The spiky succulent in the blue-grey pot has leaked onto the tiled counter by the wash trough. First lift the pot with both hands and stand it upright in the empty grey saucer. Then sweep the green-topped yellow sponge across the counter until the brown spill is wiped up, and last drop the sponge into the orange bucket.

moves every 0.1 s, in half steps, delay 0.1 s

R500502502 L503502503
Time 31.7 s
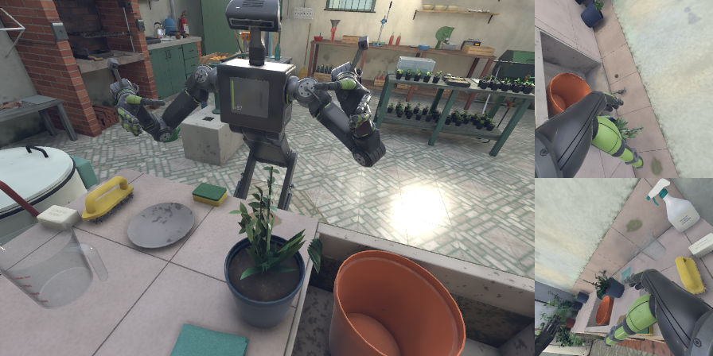C534 R418569428594504467467519408096t515488623i521606624m504606625r487607622l472604602e383624516 L541542390428495431435474571096t515512623i521394624m504394625r487393622l472396602e596607447

L500502502t507496501i500497499m500499500
Lt537474501i501491496m500491499r500496499
R498502502 Lt558443487i503475486m500478495r499487495l497496497
Lt550418467i505470479m500461483r497472485l494491493
Lt510412453i505470475m500465479r496469480l490484486
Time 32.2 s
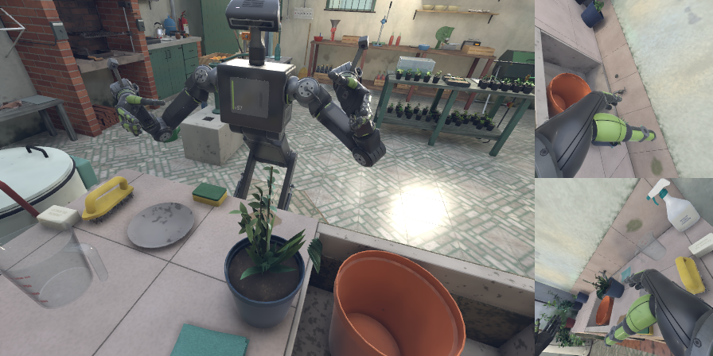C534 R418569428594504467467519408096t515488623i521606624m504606625r487607622l472604602e383624516 L541542390428495431435474571082t565475619i523379617m504378623r487384619l471395602e596606447

Lt485439464i503484485r496479484l491484485
L500504502t480469481m501491491r498489489
Lt487488493i500497496
Lt493495497l498496495
Rt507504501i500503499m500501500
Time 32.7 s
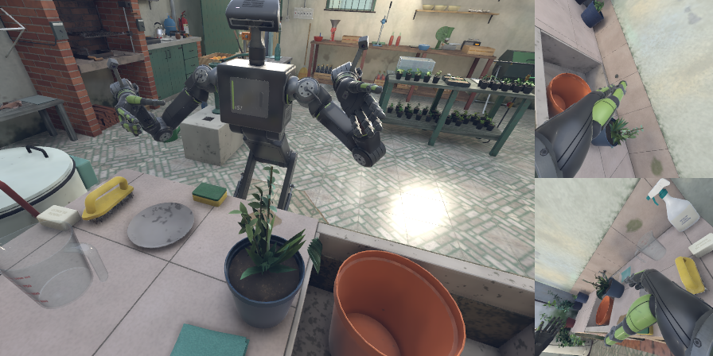C534 R417569428594504467467520408096t515488623i521606624m504606625r487607622l472604602e383624516 L541542390428495431435474571030t559398575i526358599m505347602r483356598l461379588e596607447

Rt537527501i501509496m500509499r500504499 Li500500499l499497496
Rt558557487i503525486m500522495r499513495l497504497
Rt550582467i505530479m500539482r497528485l494509493 Li500499499
Rt510587453i505528478m500535479r496531480l490516486 Li500499499
Rt485561464i503516485r496521484l491516485
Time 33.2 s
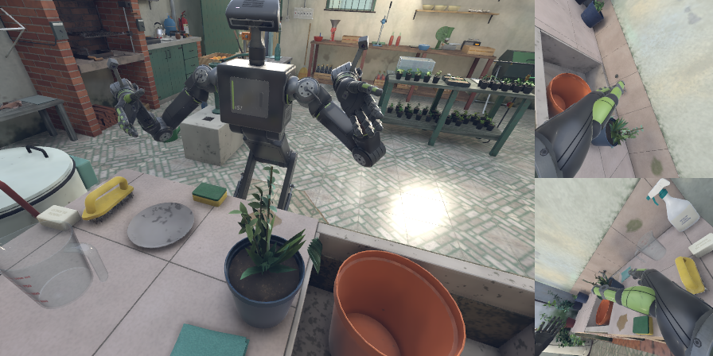C534 R417569428594504467467520408065t579555603i525631610m504638615r486628612l468608600e383624516 L541542390428495431435474571028t556396574i526360601m505347602r483355597l460377585e596607447

Rt480532480m501509491r498511489 Li500498498
Rt491511491i500503496
Rt493505497l498504495
R510506492502500500500m500501500 L505508495501502504500i500499498
R528510476506502499500i500500499l499503496 L509516484504508507500
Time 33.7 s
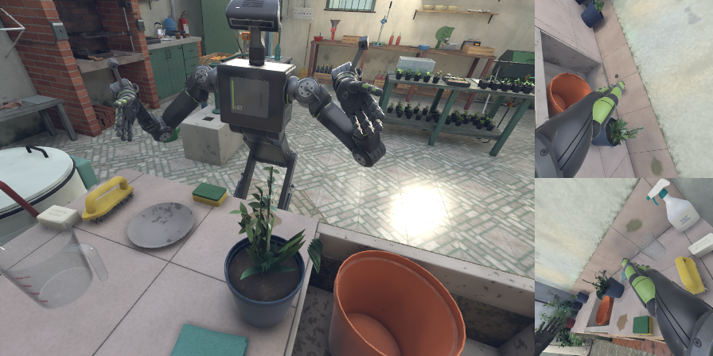C534 R418569427594504467467520408029t558603574i526641600m505653602r483644597l460622587e383624516 L541542390427495431435473571029t556396574i526358599m505347602r483355597l460377585e596607447

R548514457508502498500 L514524470509512512500
R562518444512502497500i500501499l500502498 L518530461510516518500i500499499
R568520436514504497500i500501499e519486424 L521536455510518520500i500499499
R572520433514504499500i501504495e527486418 L521536455511518522500
R574520433516504497500l500499500e531482418 L521534455513518522500i501499498l500499498
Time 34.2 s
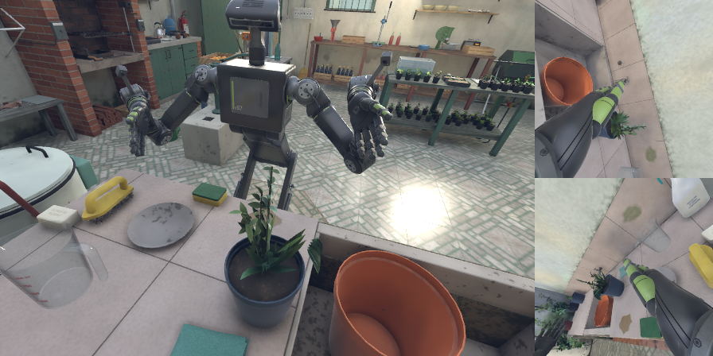C534 R433573413594505466466530411028t555604574i526640601m505654602r483645597l460625583e386624505 L545549380420489441450458576028t556396574i526359600m505347602r483355597l460377585e591616449

R572520433516504497500l500499501e536480419 L521536455513518522500i501498497
R572520435514504497500l500499502e542480419 L519536457510518520500
R572520435514504497500e547478422 L519534457510518520500l500499499
R572520433516504499500e552474426 L519534457513516522500l499498498
R572520433516504499500e548466428 L519534457513516522500
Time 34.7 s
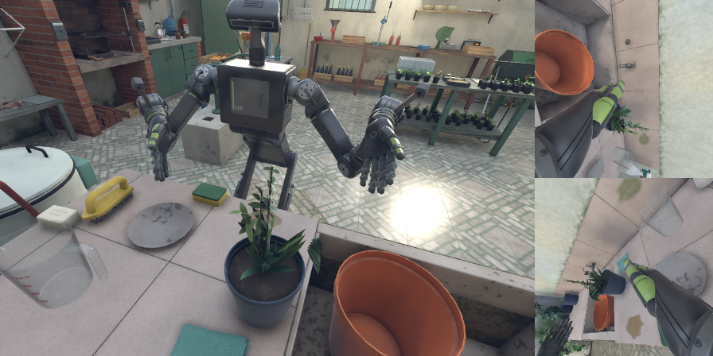C534 R453578394593508464464543417028t555604574i527641601m505654602r483645597l460623585e397621486 L551557367414478454474441577029t556396574i527357597m505347602r483355597l460377586e586621450

R572520435514504497500l500500499e529452436 L517534455512518520500l499498498
R572520435514504497500e512436440 L517534455512518520500
R570518434514504497500l500500499e509424439 L517534457512516520500
R570520434516504497500e521422438 L515536456512516520500l501501501
R566524435514504497500l500500501 L508542451510516520500
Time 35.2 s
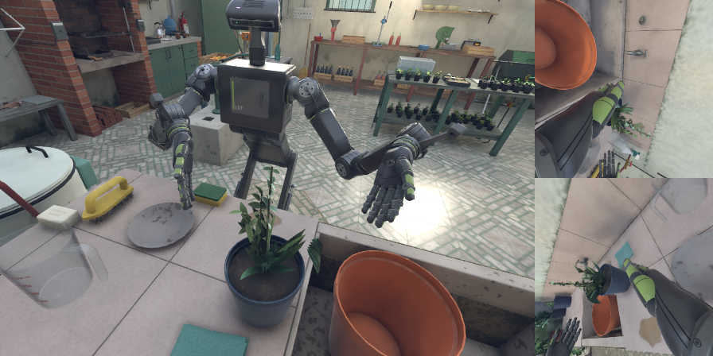C534 R473584375592511463463554425028t555604574i527641601m505654602r483645597l460623584e405610470 L556566354413465465500430571029t556396574i527357597m505347602r483355597l459376583e582619445

R560528436514502497500 L496552446510516518500
R547534443512502497500 L480558445510514516500
R531534454508504498500l500499500 L468558447509510512500
R517534466506502499500e528466478 L459558452506506507500
R509534474506502499500e514462481 L454556457505504505500
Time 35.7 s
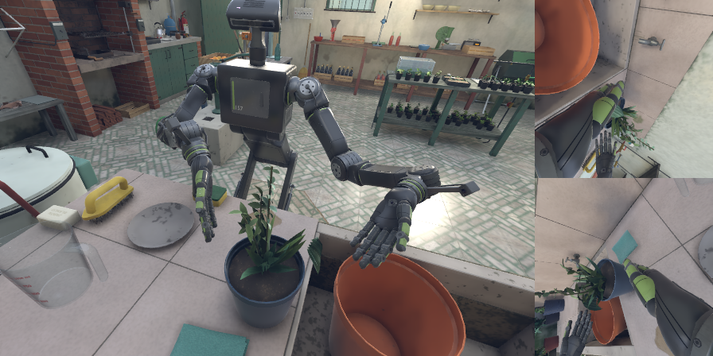C534 R487592359592514462463562431028t555604574i527641601m505654602r483645597l460622586e419601459 L552580339415454474521425563029t556396574i527357597m505347602r483355597l460377585e575615437

R503532475504502499500e511464483 L452556457505504505500
R503532477504502499500e515466484 L454556457503502503500
R504528481e516470486 L459550462503502503500
R503524485502500500500e516474488 L467538470503502503500
R498516492 L478524484
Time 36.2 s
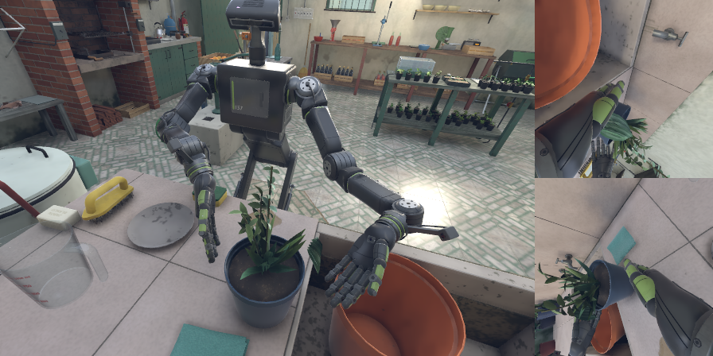C534 R488601352591514462462565434028t555604574i527641600m505654602r483645597l460622585e422595456 L540594327416451476526425561029t556396574i527357597m505347602r483355597l460377585e566611429

L489510496
hold
hold
R500502502 L500500502
hold
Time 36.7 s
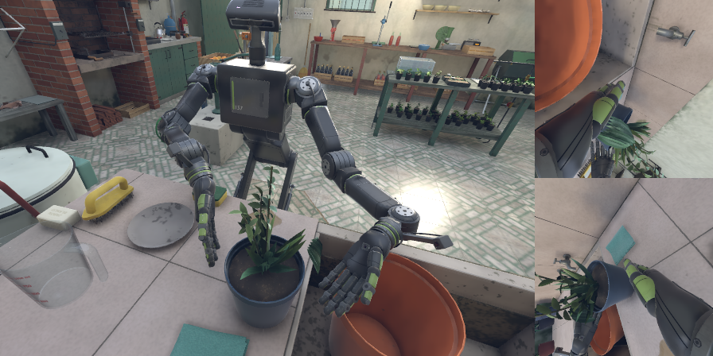C534 R488602351591514462462565434029t555604574i527641600m505654602r483645597l460622585e423594456 L538596326416451475527425560029t556396574i527357597m505347602r483355597l460377585e564609428

R504502499 L494502501
R518510490e526474486 L478510501
R535518482e543466483 L461518500
R544518478e559460481 L453518500
R545514482e564460482 L452514504
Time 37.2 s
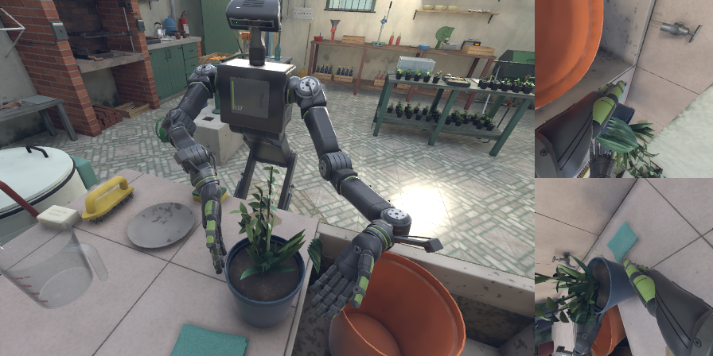C534 R494605348591514462463565434029t555604574i527641600m505654602r483645597l460623585e428591454 L533599325416451475526425560029t556396574i527357597m505347602r483355597l460377585e562610428

R537508490e552464487 L459506507
R528506496e541468491 L465504510
R522502499 L473500508
R525500501i500501498 L477502507
R529502502i500500499m500501499 L477504507r498501501
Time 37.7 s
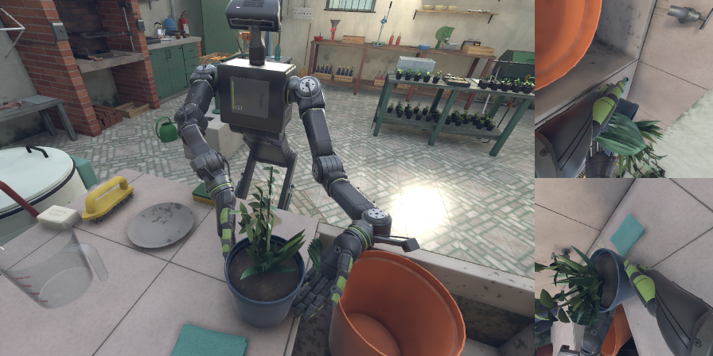C534 R501606345591515461461565435030t555604574i527644597m504654601r483645597l460623585e440585452 L524600327416451475526425561029t556396574i527357597m505347602r485354596l461377584e557615430

R532502505i500497503m500500499 L475504507r496502502l499501501
Rt499500500i499496504 L477504505r496502503
R522500509501494496500t501499501i499496504m499498502 L480504504r495502503l497502502
Ri498495504m499496504 Lr493502504
Rt502499501i498495505 Lr492504506l496503503
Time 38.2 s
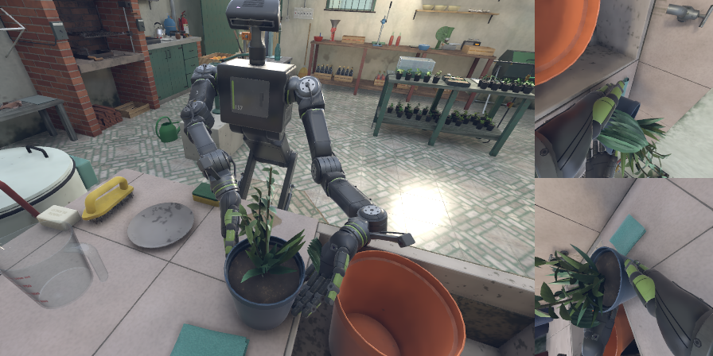C534 R503606343589518458457564436032t554604574i528646593m505656599r483645597l460623585e446583452 L522600327415454474523424561029t556396574i527357597m505347602r489352594l463376583e556617431

R521498514i498495503m499496504 L482502504l495503503
R521492514i498495505m499496504 L480490504r489504504l495503503
R522484516t500499502i498494506m499495504e495484497 L475474507r489505506l494503503
R520472518m499495504e485476497 L472460510502506510500l495504504
R514458526i498494507m499496503e471478496 L466448515r489507508l496505505
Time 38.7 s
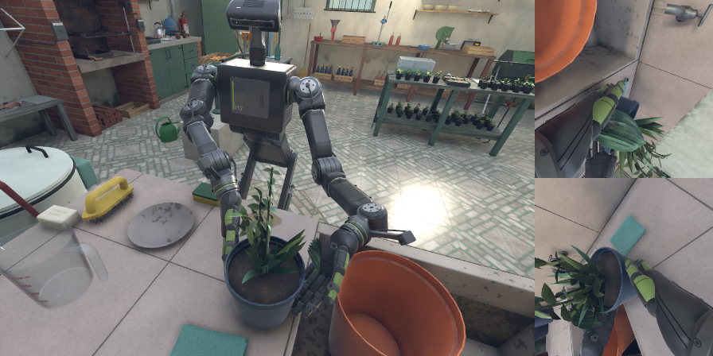C534 R503605342589518458457565437032t553605573i527646591m504657597r483645597l460623585e445582451 L521598327414456474521423561029t556396574i527357597m505347602r485350592l459374581e556617431

R503442534496492493500t502498502i499493509m500495504 L459432521499506515500r490508509
R491436543496494493500i499491511m501494506r500499501 L447430530499508515500r492510511l498506507
R475450554497496495500t502498502i499488514m502492508 L429444542501512514500r494511512l499506507
R460468564497496495500t502499501m502492509r500499502 L414462549501512514500r495511512l500507508
R453484567497496495500t503499501i499488514m502492510r500500501 L403476554501514514500r495511511l501507507
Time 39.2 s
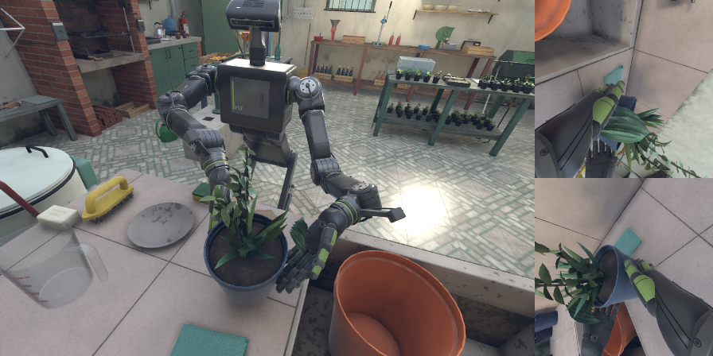C534 R494594350587518454454565439033t554604575i527648590m503657595r482644597l460623585e426575452 L512587333413457477523423559029t556396574i527357597m505347602r480350591l457376583e555618431

R451492568496498493500t502499500i499487514m503492510 L400482556499514516500r495511511l501506506
R452496570496498493500i498487515m503492511 L400486558501514516500r495511510l501506506
R451496568494496493500t499500500i498487515m503491511r500501499 L400488560501514514500r496510510
R451494566494496493500t501500500i498487515m503491511r500499500 L398486561501514514500r496509508l501506506
R451496566496496493500m503491511r500499500 L398488561501514516500r496510509
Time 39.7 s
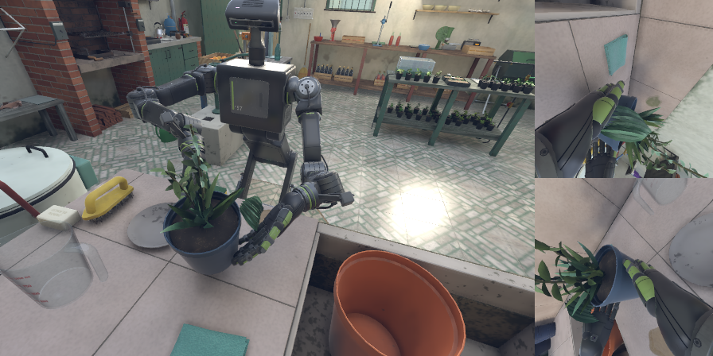C534 R474593365582518446449565444034t556603575i527647592m503657597r482645597l460623585e400575461 L490586347411457485527423557029t556396574i527357597m505347602r481351592l459377584e548625437

R451496566496496493500t500500499m503490512r500499500 L400486560501514516500l502506507e471508506
R450496564494496493500t501500499r500501499 L400488560501514514500r496511511e480504504
R450494562494496493500t499501499i498486515 L402486560501512514500r496512513e482502500
R449494560494496493500i498485515m504490512 L400488560503512516500r496513514l500508509e471500500
R453496557492496493500i498484516m504489513 L404490559503512514500r496513515e475498497
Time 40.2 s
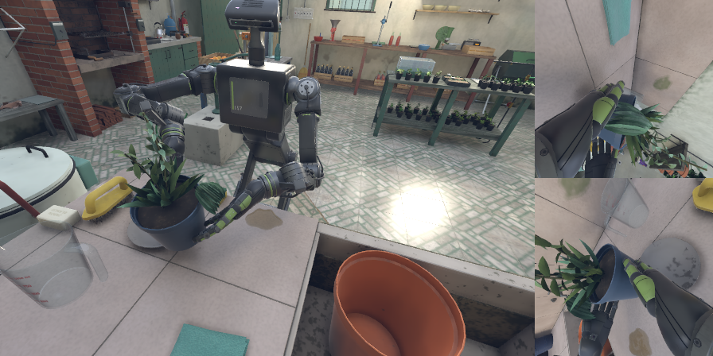C534 R453593381578519440445566449033t556604574i527647593m503656598r482645597l460623585e381577476 L467586361410457493533423555029t556396574i527357597m505347602r482351591l461376583e544629440

R460500552492496493500i497484516m505488514 L412494556503512514500r496514515l499509509e474496495
R472512543494494493500i497483516 L427504548503512516500r496514515l498508508e483496496
R486520532492492493500i498483517m505489512 L439514540505510515500e482500500
R502524520492490493500i498483517m505487513 L455520530l497508508
R513524512i499483516m504487514 L468518523505506515500r496515515
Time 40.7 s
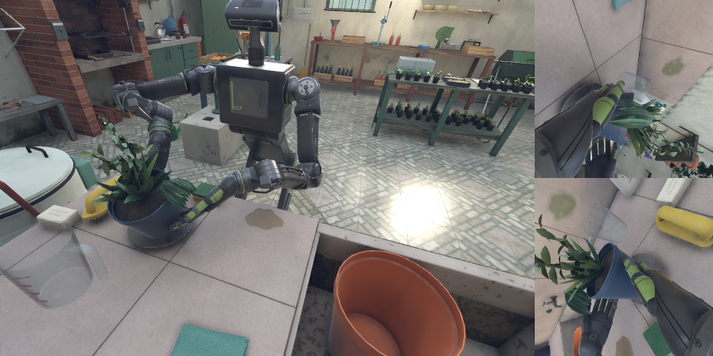C534 R438597392574519435441566452030t556604574i526644597m504655600r482645597l460623585e370579492 L451590371410457498536423553029t556396574i527357597m505347602r482352592l463377585e544629440

R522514506492488493500i498484514m503487513 L476510520r496515515l495507506
Ri498485513m502488512 Lr495515515l495507506
Rm501487512 Lr494516515l495507506
Rm500489510 Lr493516516l494506505
R531498500i498489510m500490509 L481492514r493516516l493506504
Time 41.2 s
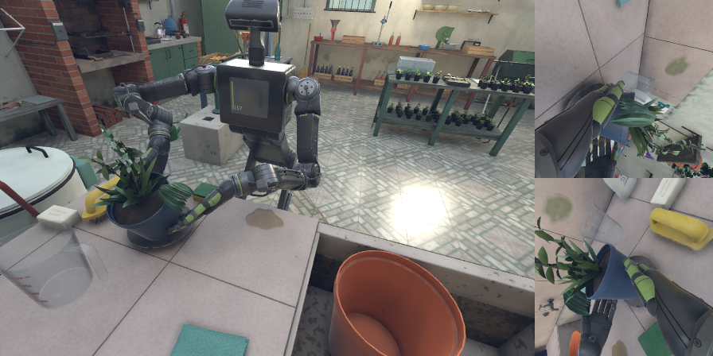C534 R436600393572519434440565453026t556604574i527640601m507651605r482645597l460623585e369582494 L450593372410457498535424554029t556396574i527357597m505347602r484354596l463379587e543631442

R534502505i498489509m500490508 L482500520r493517516
R535508509i498490509m500491507 L483508524r492516515l493504503
R533512509i499490509m499492507 L483512526l494505503
R530514508i499491509m499492506 L485510524r491515513l496504503
R530512506i500491509m499491507 L484510522l497504503
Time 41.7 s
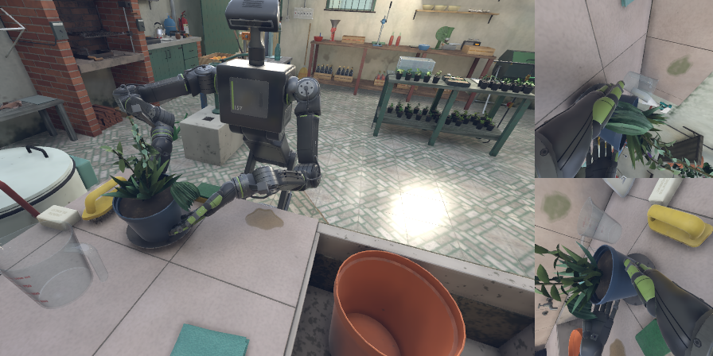C534 R437603395573519434440564452028t555604574i525642598m506653602r482645597l460623585e369583495 L451596373410457498536424554029t556396574i527357597m505347602r486355598l456380588e544632444

R529512504 L484512520r489515513l497501501
R527510502i501489511m500494506 L485512517r489515513l499501501
R527506502i502488511m500495506 L485512517r488515512l500501501
Rt500499501i503488512 L485510517508508510500l501500501
Ri502487512m499494507 Ll501499499
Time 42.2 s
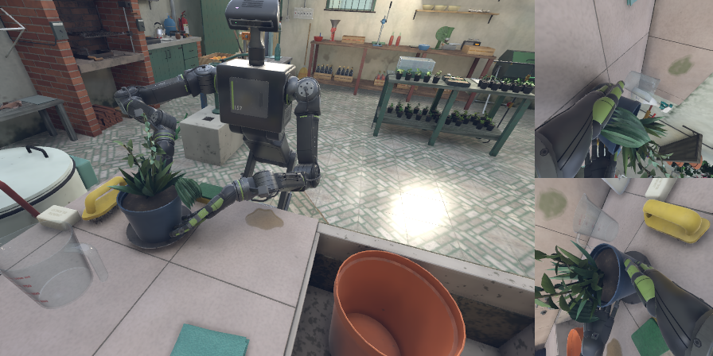C534 R438606396573518434441565452030t555605574i525645595m505654600r482645597l460623585e369585496 L451599375411455498537425555029t556396574i527357597m505347602r490359601l455382589e544635447

R524500499i502486513m499493508 L484502514r484512509l502499499
Ri502486514m498492509 Lr482511509l502498498
Ri502487513m498492509 L486502511r481510508l503497498
R518498500i502486513m497491510 L491502506r480510507l503497498
R511496502i502485514m497489511 L498502500r479510507l504498499
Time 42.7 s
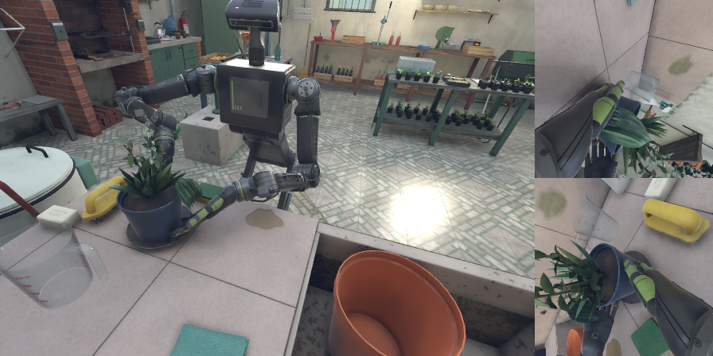C534 R438606396573518434441565452031t555604575i526645595m506654601r482645597l460623585e369586496 L451599375411455498537425555029t556396574i527357597m505347602r489359601l458378586e544635447

R505496503m497490510 L503504497r480509506l502499499
R503494503 L507504496r480509505
R501492504m498494506 L509502496r482508504
R497490503i504491508m498496504 L514502491l500501500
R487484505i504493506e489468515 L525498482r490505502l500501500
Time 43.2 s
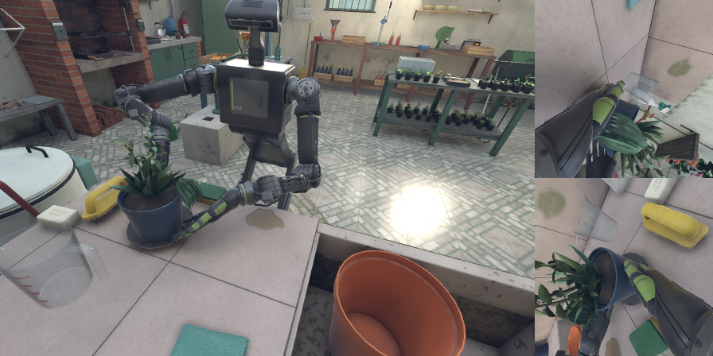C534 R435605397575516436444566451024t555604575i525638603m503647608r482645597l460623585e367585499 L454599372412453499540425553029t556396574i527357597m505347602r473362603l461379588e545634446

R480478510i504494505m500500501e486466521 L538494476r495501500l499498497
R481464527i503496504m501505495 L551488473r505499500
R491454543i501505496m502507493 L560486477r512495498
R496442556i498509492 L563482487497502497500r513493495
R497440560i497508492m501503496 L560484495492504490500r507492494
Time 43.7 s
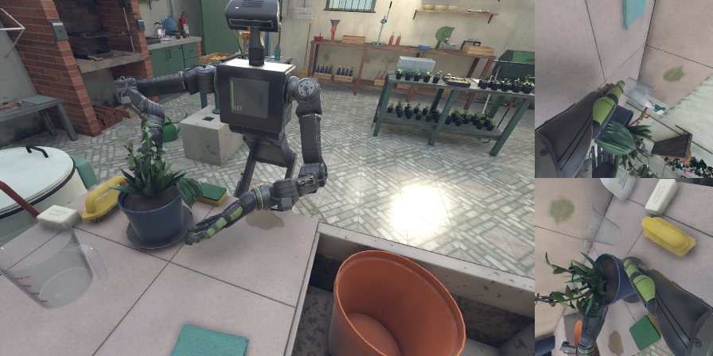C534 R431596404577514438446566448024t555604575i529635606m504651605r482645597l460623585e364579506 L466596366412452500541424551029t556396574i527357597m505347602r476362604l461380589e549631443

R491448551i498507493 L545490509484506483500r504494495
R483462536m500501499 L529496518479510478500
R479472525 L515502523478510474500r502499499
R478480519 L508504527478510474500r501498498
R479484515 L504504530478510474500
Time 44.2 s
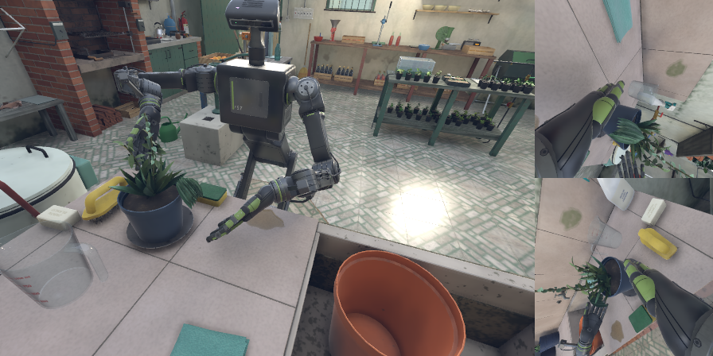C534 R426583414577514438446566448030t555604575i527644597m504654602r482645597l460623585e361573518 L474595370405471513531427560029t556396574i527357597m505347602r482355598l461380588e560627440

R481484514 L504506530478510474500
R479484515500500502500 L504506530478510474500
R480486512 L502506530478510476500
R480486512 L502504530477508476500
R480486512 L502504530477508476500
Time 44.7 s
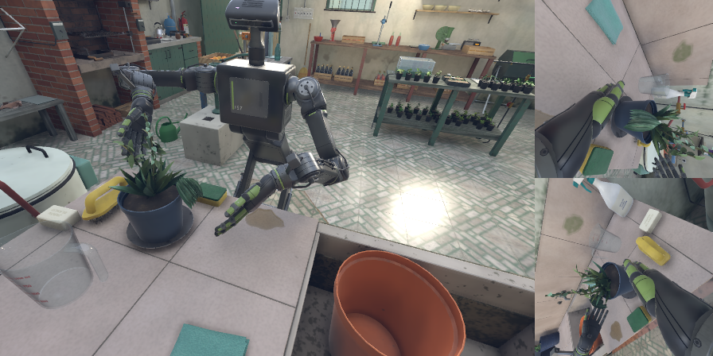C534 R420579418577515438445566448030t555604575i527644597m504653602r482645597l460623585e360571525 L475597378403498525520435573029t556396574i527357597m505347602r482354597l461379588e566623439

R480486512 L503504532476508474500
R483486514 L503506532476508474500
R483488514 L501506533477508476500
R482488512 L501506533477508476500
R484488510 L501506535477508476500
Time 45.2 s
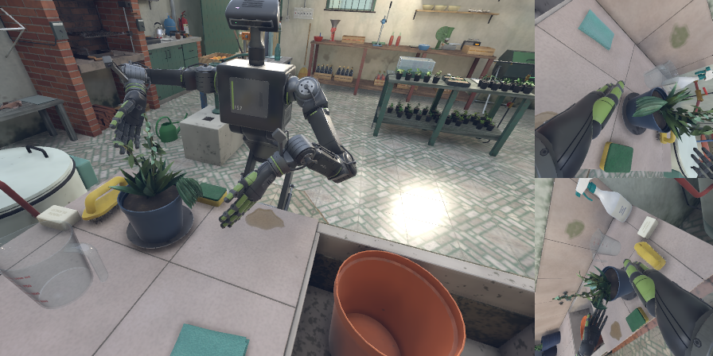C534 R415575421577515438445566448030t555604575i527644597m504653602r482645597l460623585e360570531 L475600387408527529512449585029t556396574i527357597m505347602r482354597l461379588e572619438

R486490509 L503506532475508479500
R486490511 L501506533475508479500
R486490511 L501506533475506477500
R488492509 L501506535473506477500
R489492506 L501508535473506479500
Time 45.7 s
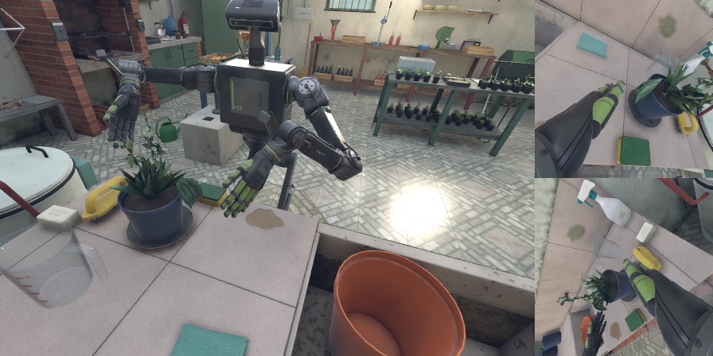C534 R410571424577515438445566448030t555604575i527644597m504653602r482645597l460623585e360569535 L476602395418552524509469595029t556396574i527357597m505347602r482354597l460379588e575615436

R491492506 L501508533473506479500
R491494508 L500506531473504479500
R491496508 L501506533473504479500l500501501
R491494508 L499508533473506481500l500498497
R493494506 L498508531473506481500
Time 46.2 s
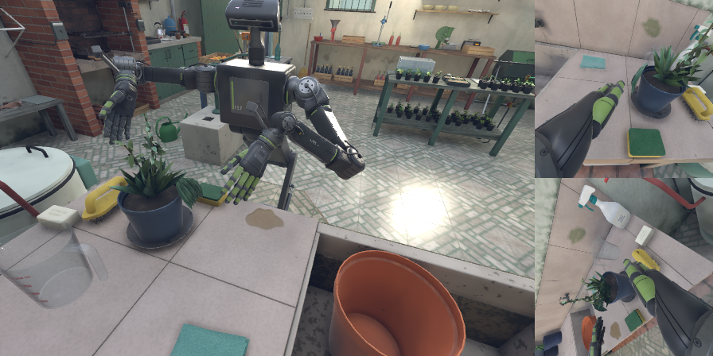C534 R407569425577515438445566448030t555604575i527644597m504653602r482645597l460623585e360569538 L476604404432572511509493599029t556396574i527357597m505347602r482354597l461380589e576613435

R493496506 L500508529476504483500
R495496505 L501508524481504486500
R497498505 L502508518485504489500
R500500502
L501502504
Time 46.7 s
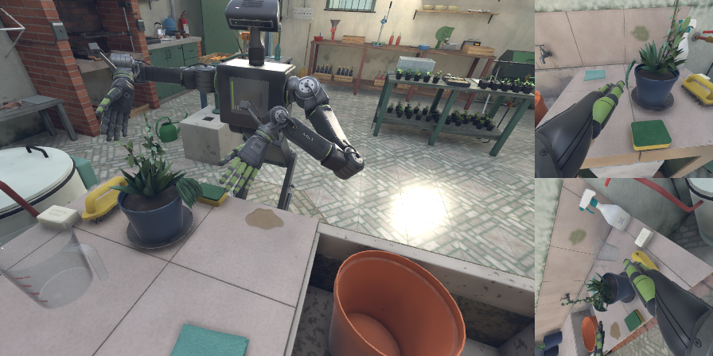C534 R405567426577515438445565448030t555604575i527644597m504653602r482645597l460623585e360569539 L476606409442581499513511599029t556396574i527357597m505347602r482354597l461379588e575612434

hold
hold
hold
hold
R505502503 L504504501
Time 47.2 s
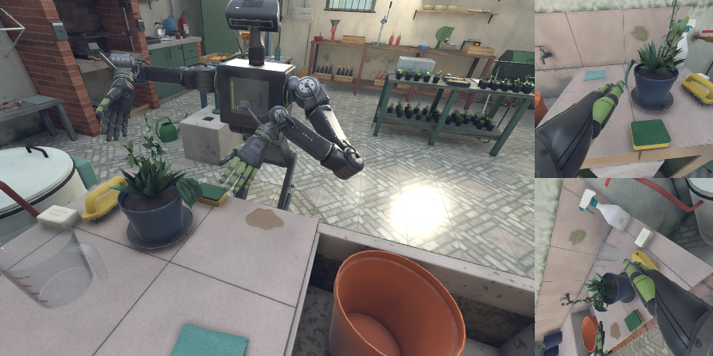C534 R405567426577515438445566448030t555604575i527644597m504653602r482645597l460623585e360569539 L476606410442581499513511599029t556396574i527357597m505347602r482354597l461379588e574612434

hold
hold
hold
Lt504502501i500502502
R502502502 Lt520521513i499510510m500507507r500512511l499501500
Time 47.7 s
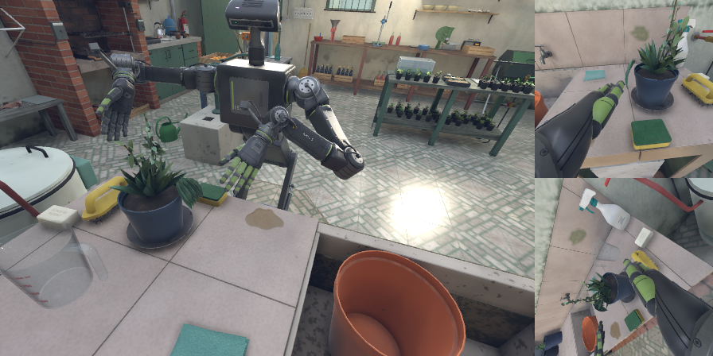C534 R405568426577515438445566448030t555604575i527644597m504653602r482645597l460623585e360569539 L477606410442581499513510599029t556397574i527357597m505347602r482354597l461379588e575612434

Lt520550532i498519518m501519516r503555524l502523515
Lt496578545i498528521m501534519r506594500l512563510
Lt452590538i498527517m501534515r507589458l517577479
Lt443570519m501524508r505548448l513554457
Lt461538503i499507503m501514503l508519463
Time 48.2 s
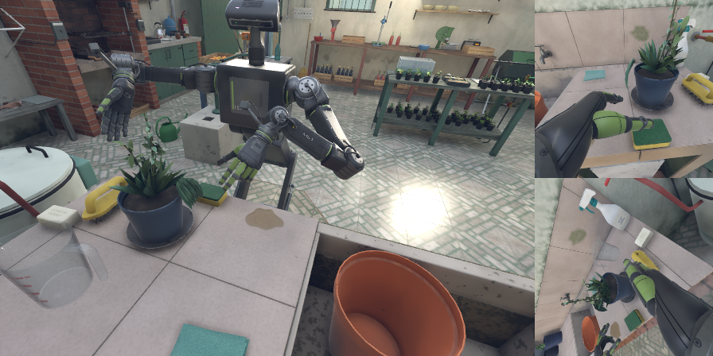C534 R405568426577515438445566448030t555604575i527644597m504653602r482645597l460623585e360569539 L477606410442581499513510599084t547486625i524390623m506384623r489457587l472455587e575612434

Lt485517497l504501484
Lt492502499i500502501m500505500r500499495l501500495
L490510500t494498500i500505501m500506500r500499496l501499498
L474522502
L455534501t498496501i500502501m500501501e454508485
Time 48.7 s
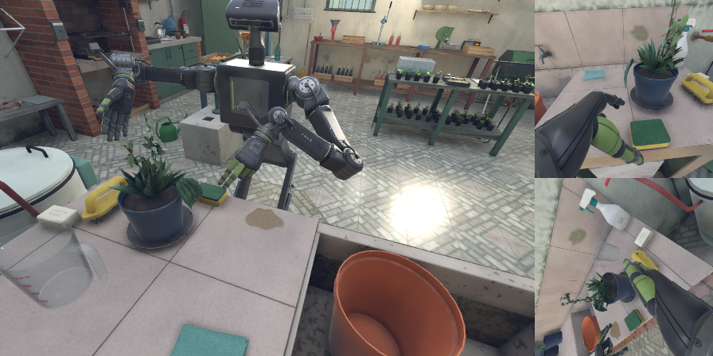C534 R405568427577515438445566448030t555604575i527644597m504653602r482645597l460623585e360569539 L475607410442581499513510599096t516508624i524398625m507397625r490459567l478461560e574612434

L445540500t499499500i500501500m500502500
L449542501
L464542502t500501500
L478542501
L488542501
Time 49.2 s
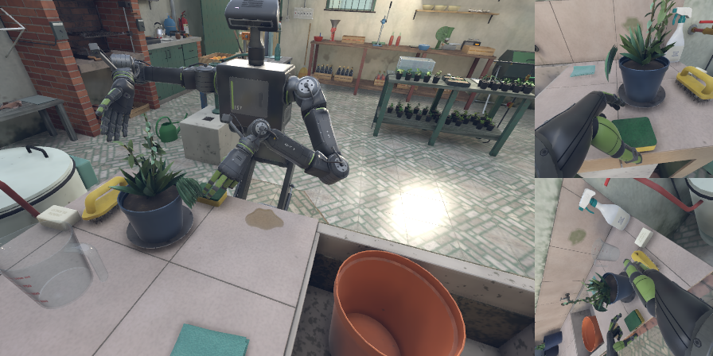C534 R405568426577515438445566448030t555604575i527644597m504653602r482645597l460623585e360568539 L462618410442581499513510599092t515507624i524400625m506399625r490459566l478461560e563618434

L492540500
L496538501
L498528500
hold
hold
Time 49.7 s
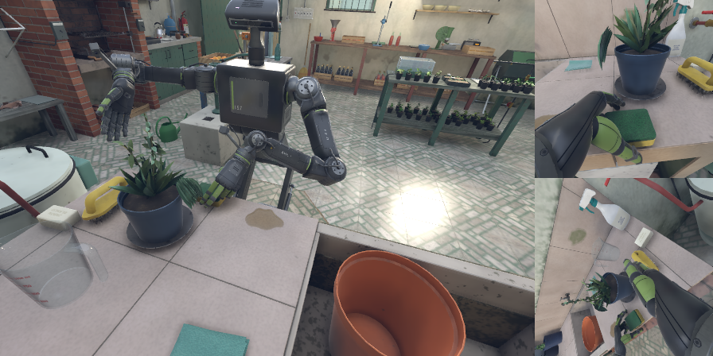C534 R405568427577515438445566448030t555604575i527644597m504653602r482645597l460622585e360568539 L460626409442581499513510599092t515507625i524400625m506400625r490459566l478461560e563623437

Li500501500m500502500
L502502502500500500500t500489500i500512500m500512500
Li500512500m500512500
Lt500491499i500511500m500512500
Lt500492499i500512500m500512500
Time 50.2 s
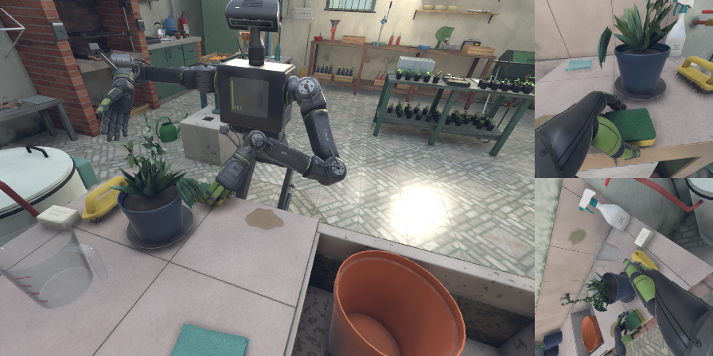C534 R405568426577515438445566448030t555604575i527644597m504653602r482645597l460623585e360568539 L460626410442581499513510599071t515497625i523411625m506411625r490459566l478461560e563623437

Lt500489500i500512500m500512500
Lt500488500i500506500m500505500
Lt500489500i500505500m500505500
Lt500495500m500504499
Lt501482498i499511499m499512498r500500498l500500498
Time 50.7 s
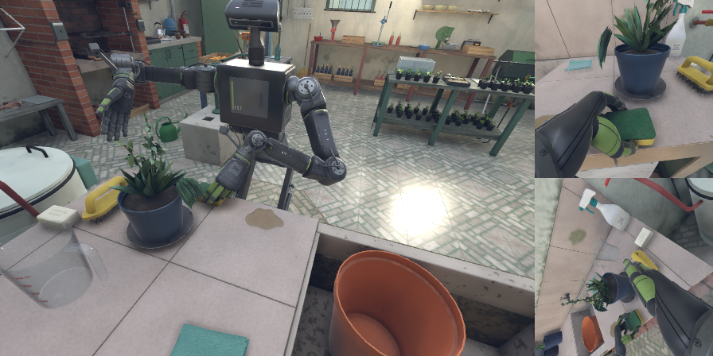C534 R405568427577515438445566448030t555604575i527644597m504653602r482645597l460623585e360568539 L460626410442581499513510599053t515488625i524421626m507419626r490459566l478461560e563623437

Lt502469493i499517496m499518495r500500497l501500497
Lt503465491i498519496m499519495
Lt502473493i499516497m500516496r500500497l501499497
Lt500486497i499510499m500510499r500500497
Lt499493499i500507500m500507500l500500498
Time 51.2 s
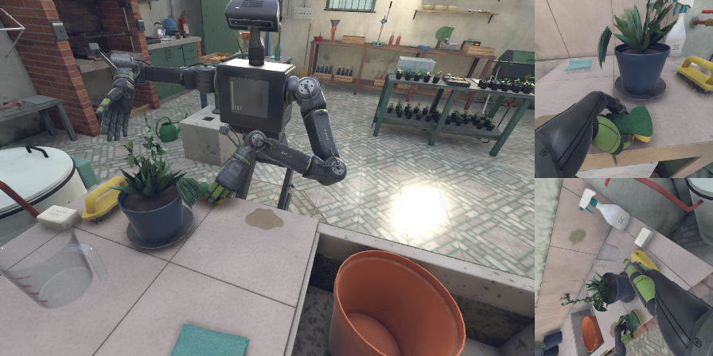C534 R405568426577515438445566448030t555604575i527644597m504653602r482645597l460623585e360568539 L460626410442581499513510599024t517472623i523434624m506432623r490459562l479460556e563623437

Lt499496500i500505500m500505500r500500497l500500498
Lt499495499l500500498
Lt500495499i500505499r500499497l500499498
L504504501t500495499i500504499m500504499r499499499
L523504495t500495499r499499500l500500501
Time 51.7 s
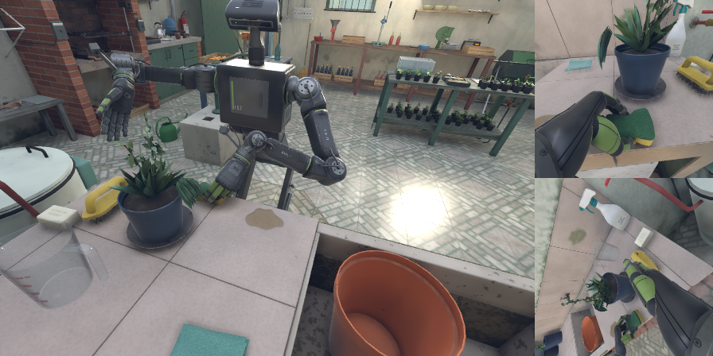C534 R405568427577515438445566448030t555604575i527644597m504653602r482645597l460623585e360568539 L460626410442581499513510599033t515481624i523433626m507431625r490459558l479459553e563623437

L548504488t500494500i500503500r500500502
L566504482t500494500r500500503l500501503
L572502481m499503500r500501503
L572504481r500501503l501501503
L570504481t500492499i500503499
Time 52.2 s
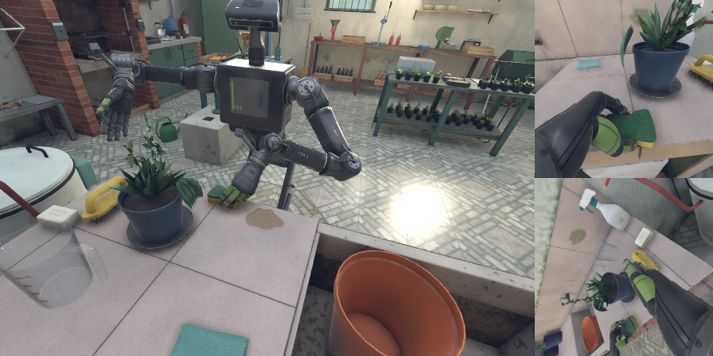C534 R405568427577515438445566448030t555604575i527644597m504653602r482645597l460623585e360568539 L474626405442581499513510599039t515485625i524432626m507430626r490459561l478460556e576619441

L570504481r500500502
L571504479l500500501
L571504479
L571504479r500500501l500500501
L571504479
